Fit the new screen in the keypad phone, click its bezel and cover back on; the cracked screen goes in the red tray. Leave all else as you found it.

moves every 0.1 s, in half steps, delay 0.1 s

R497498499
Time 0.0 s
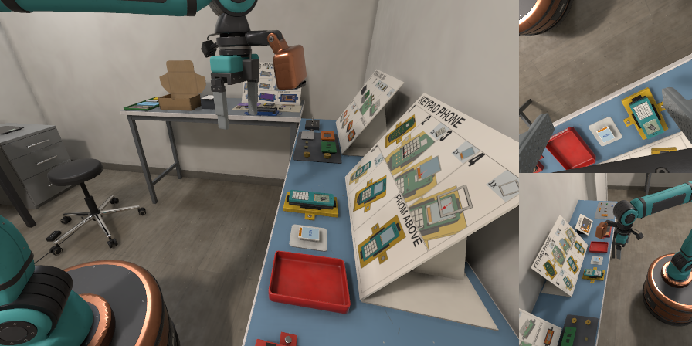C529 R487536381500600500547500588110

E497510
E491535
E482568
E474595
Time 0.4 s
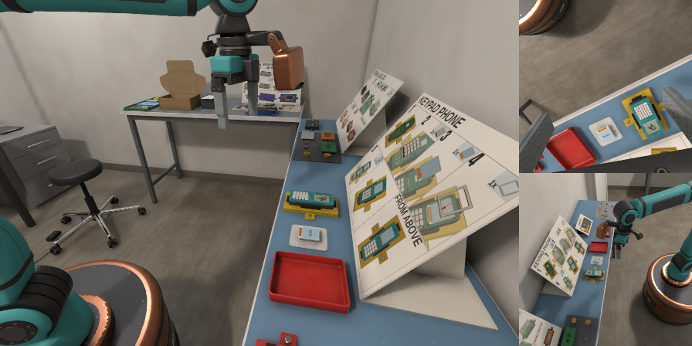C529 R487536381500600500548500588110

E471606
E474597
E481570
hold
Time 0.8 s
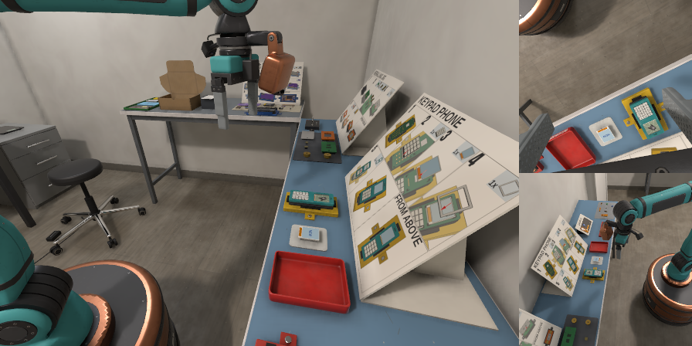C529 R487536381500600500548500588110

hold
hold
hold
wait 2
R499498498499500498460
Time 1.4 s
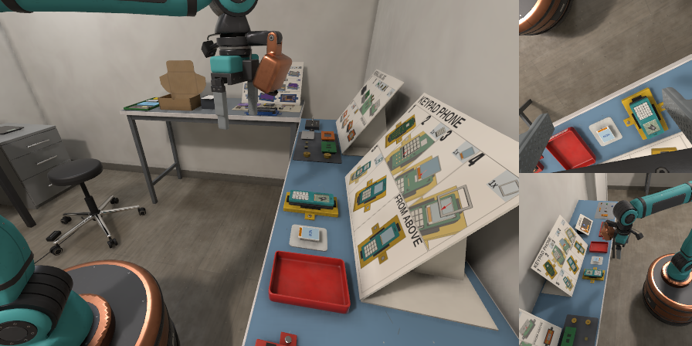C529 R487536381500600500548500588110

R508506498499498494460
R519516497496496488460
R538534495492494481479
R556550495490490472500
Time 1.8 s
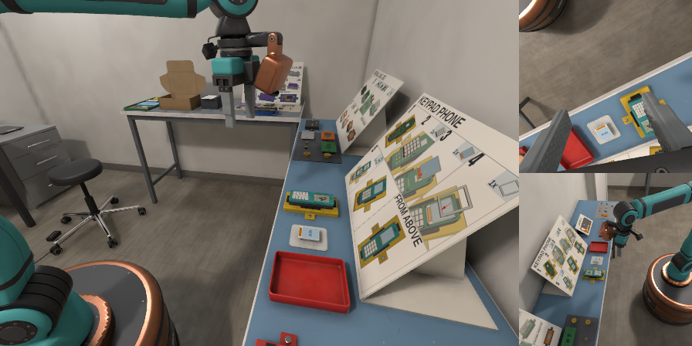C529 R488537381502600499547500588064

R571562495487488466500
R578568495486486462500
R581570493485486459500
R583570493486486458500
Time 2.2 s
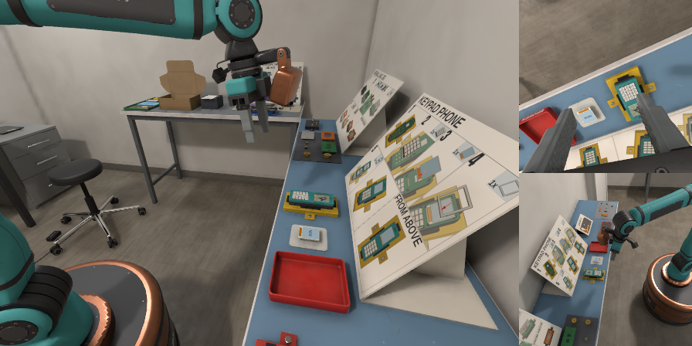C529 R499547380519598493541499591062

R582570493486484456500
R584570494485484457500
R583570494486486456500
R580570493486486458500
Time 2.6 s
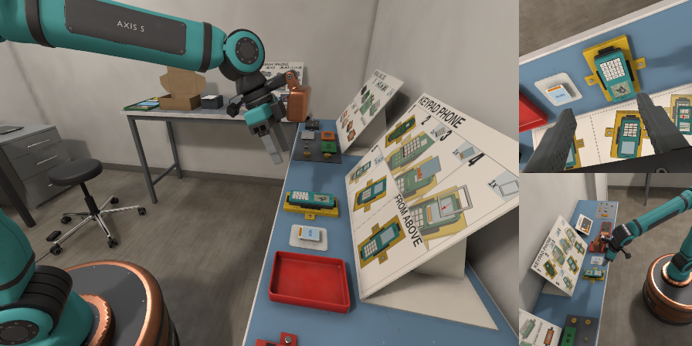C529 R513559379542590487533498594062

R576572494488486462500
R570574491488488466500
R556566492490490474500
R540550494495494481500
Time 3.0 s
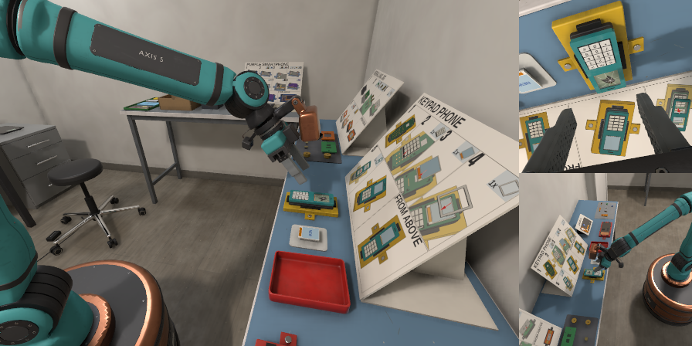C529 R527572378561578484525499597062

R522528497
R508512498499498494500
hold
hold
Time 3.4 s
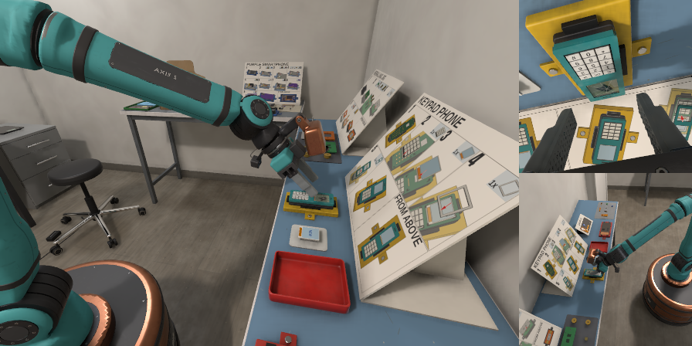C529 R532579377568572484523500597062

R498496499500500500500
hold
hold
hold
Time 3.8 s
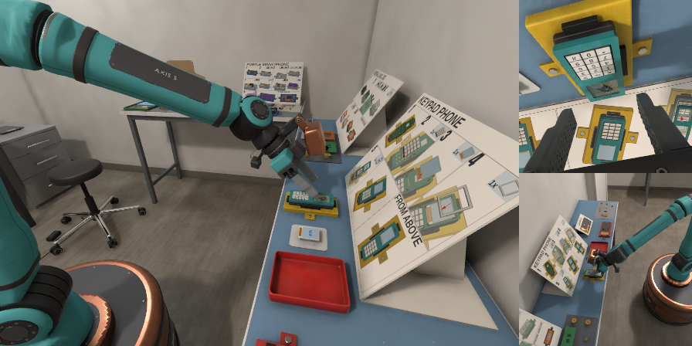C529 R532579377568572484522500597062

hold
hold
R498494499
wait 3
R496508499
R496520499
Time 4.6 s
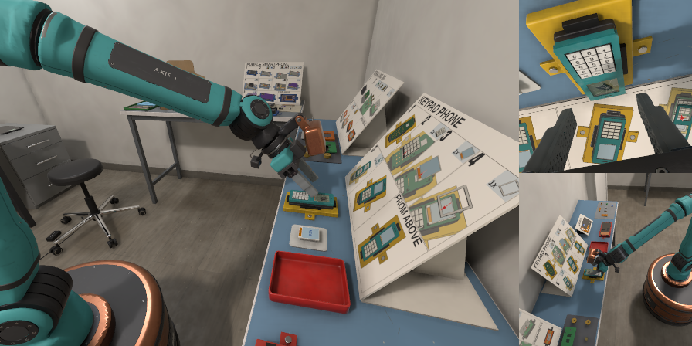C529 R532578377568572484522500597062

R496528499
R498528500
R498526500
R498520500
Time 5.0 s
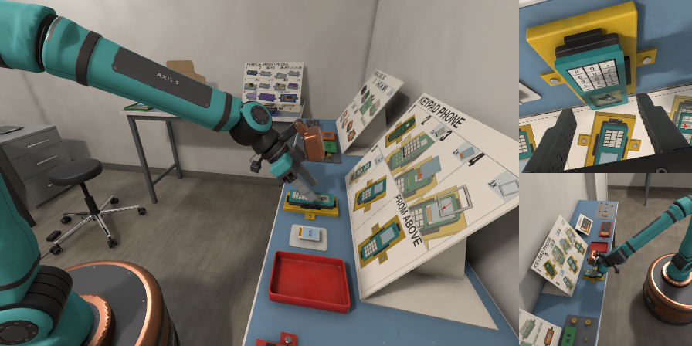C529 R532582377568572484523500597062

R498512499
R498504499
hold
hold
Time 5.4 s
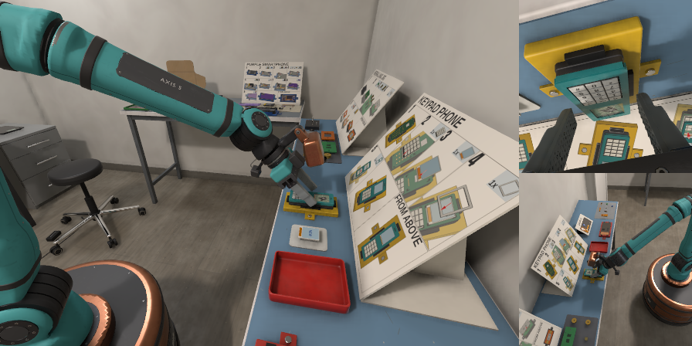C529 R532585377568572484522500597062

R498496500500500500460
R498496500500500500460
R498496500500500500460
R498498499500500500490
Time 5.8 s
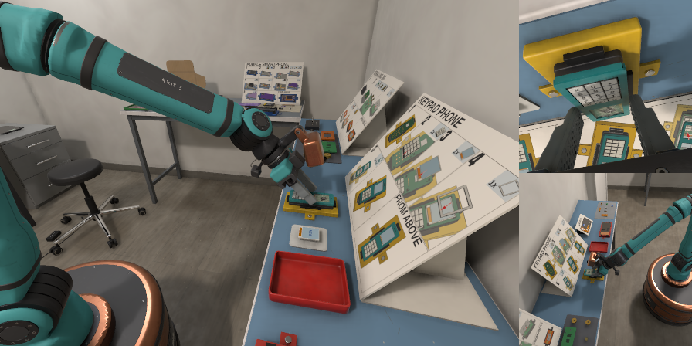C529 R532585377568572484522500597047

R498498499500500500490
R498498499500500500490
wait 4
R498490498
R498480498
R498464502
R499456513
R508466543
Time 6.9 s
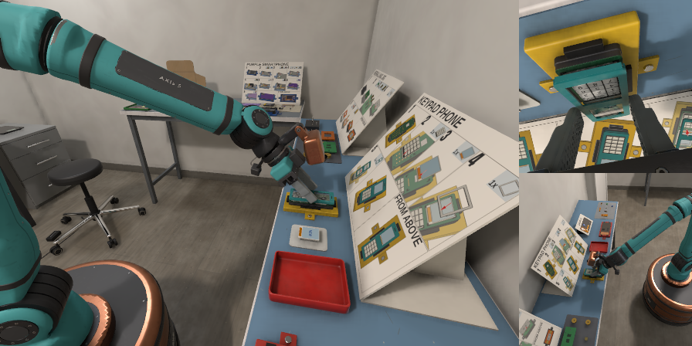C529 R532583377567572484522500597047

R516480578
R522490606
R525500615
R520520602
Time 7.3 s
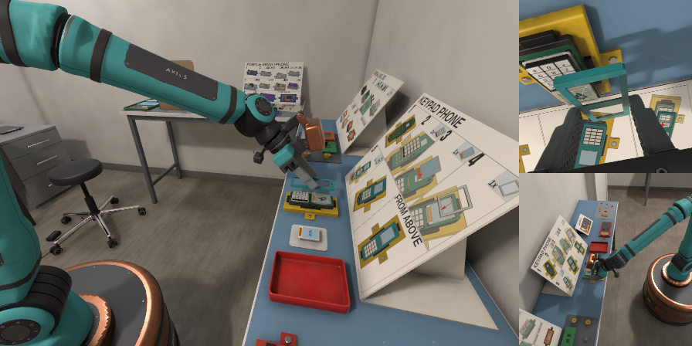C529 R535579387567572484523500597047

R515542581
R508554550
R504550524
R500540508
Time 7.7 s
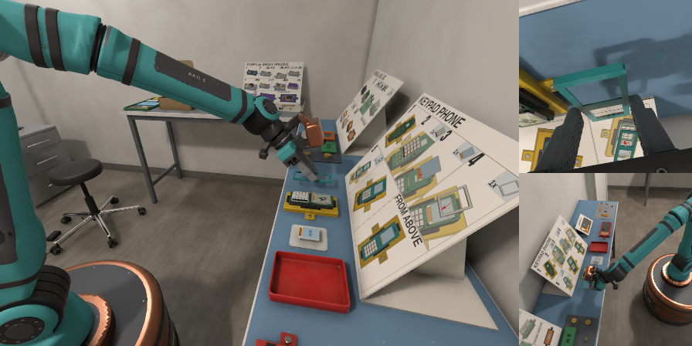C529 R538585402567572484523501597047

R499528502
hold
R498504499500500500513
hold
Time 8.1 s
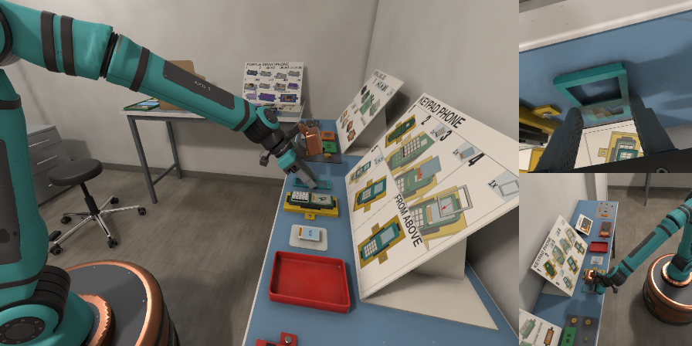C529 R538591403568572484522500597047

R498498499
hold
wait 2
R498480500
R497462497500500500494
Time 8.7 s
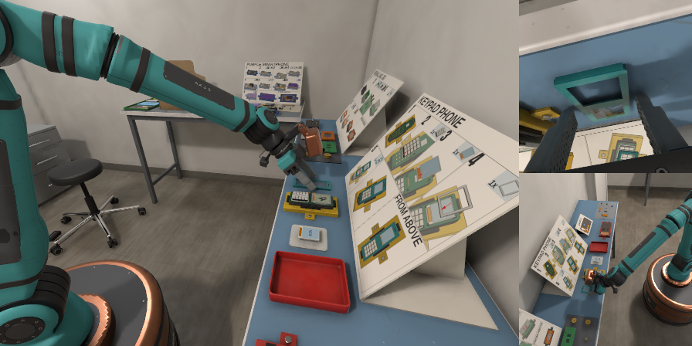C529 R538591403567572484522500597060

R496436484
R496424466
R498438431
R499464400
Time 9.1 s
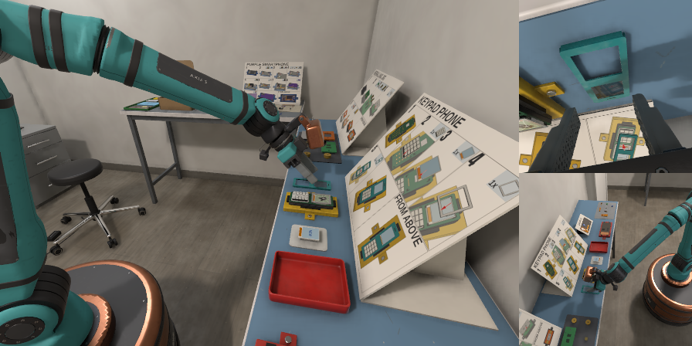C529 R538583401567572484522500597054

R499486379
R499494379500500498500
R497506406
R498512437
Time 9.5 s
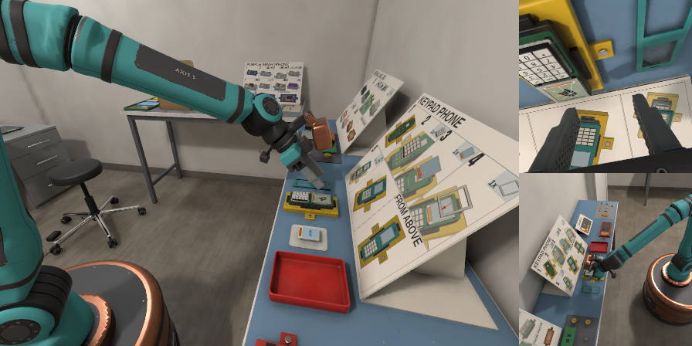C529 R538579383567572485522500597054

R497514468
hold
hold
R498498498
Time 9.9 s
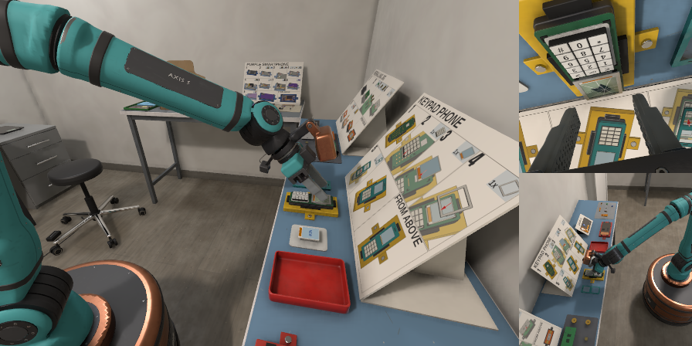C529 R538581376568572484522500598054

hold
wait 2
R498506500
R498514500
R498520500
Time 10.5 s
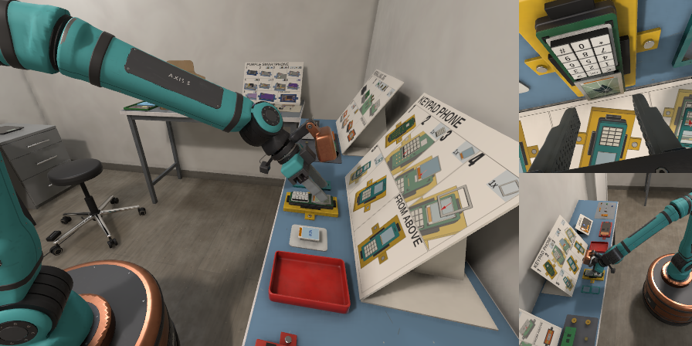C529 R538582375568572484522500597054

R498518500
hold
R498504500
hold
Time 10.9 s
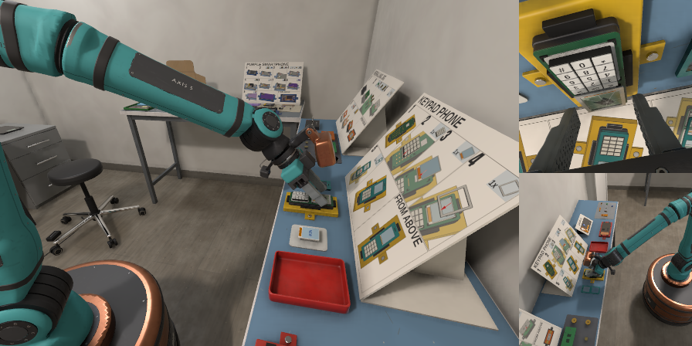C529 R538585376568572484522500597054

hold
R498496499500500500460
R498496499500500500460
R498496498500500500460
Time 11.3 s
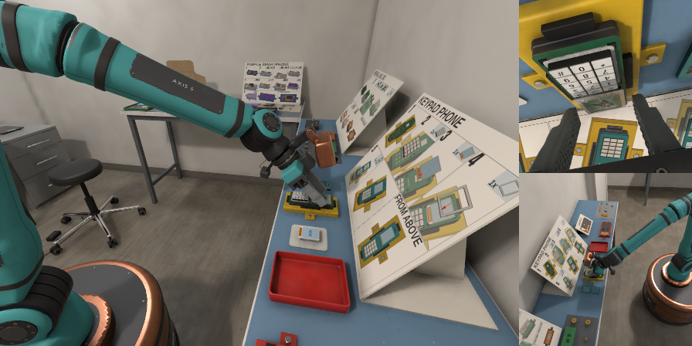C529 R538586376568572484522500597044

R498496500500500500490
R498496500500500500490
R498496500500500500490
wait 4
R498488499
R498478500
R498464509
